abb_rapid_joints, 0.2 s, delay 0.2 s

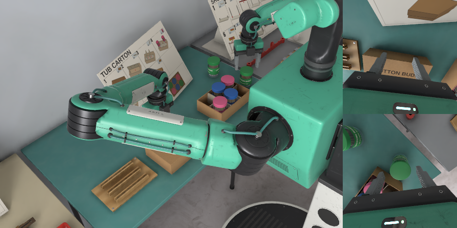R joints 113 62 -122 124 -87 75 -83, 466 -301 103, -1 0 -100, -63 -78 0, 78. L joints 108 39 -121 116 -85 67 72, 507 170 78, -1 0 -100, 0 -100 0, 64. Torso joints 579. Base. Camera -246 776 1028, 55 -48 -68, -71 -71 -7
T_ROB_R: MoveAbsJ [113.5,62.1,-122.3,124.1,-87.1,74.8,-82.6], vmax, fine, tool0;
T_ROB_R: g_MoveTo 78.2;
T_ROB_L: MoveAbsJ [108.2,39.2,-120.6,115.7,-84.6,67.1,71.8], vmax, fine, tool0;
T_ROB_L: g_MoveTo 64.2;
Set_torso [578.6];
Set_base [0.0,0.0,0.0];

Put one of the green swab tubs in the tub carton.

T_ROB_R: MoveAbsJ [111.4,61.3,-125.1,123.8,-90.3,71.0,-81.7], vmax, fine, tool0;
T_ROB_L: MoveAbsJ [108.3,39.2,-120.5,115.7,-84.5,67.2,71.8], vmax, fine, tool0;
Set_torso [577.3];
Set_base [0.2,0.0,0.0];
